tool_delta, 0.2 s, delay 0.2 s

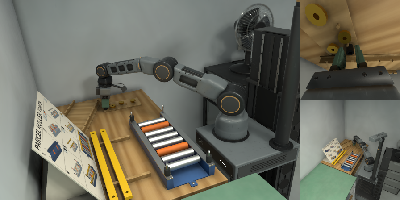R -285 575 1244, -13 99 -3, 15 -1 -99, 28. Base. Camera 616, -3 42 91, 100 8 0

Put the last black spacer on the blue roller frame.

R501500506500500500472
